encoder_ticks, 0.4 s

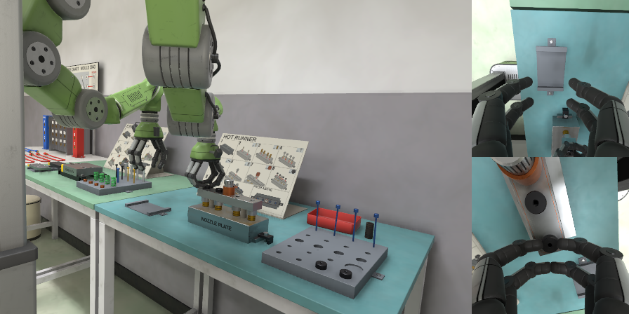R joints -38 28 18 55 136 126 10, 500 131 77, 0 0 -100, -96 27 0, 17, tips 18 -16 130, 18 16 131, -18 6 128, -18 -6 128. L joints 21 -24 72 64 123 144 -78, 432 335 128, 0 0 -100, 100 0 0, 54, tips 18 35 147, 18 -35 147, -18 -35 147, -18 35 146. Torso joints 837. Base. Camera -197 -546 299, 78 62 -12, 63 -78 6
1615,2365,2256,2669,3592,3477,2159,17,18,-16,130,18,16,131,-18,6,128,-18,-6,128,2290,1769,2863,2773,3449,3684,1159,54,18,35,147,18,-35,147,-18,-35,147,-18,35,146,837,0,0,2048

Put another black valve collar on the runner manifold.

1615,2366,2255,2669,3593,3475,2160,21,18,-19,131,18,19,131,-18,8,128,-18,-9,128,2290,1770,2862,2773,3449,3684,1159,55,18,34,147,18,-35,147,-18,-35,147,-18,34,146,837,0,0,2048
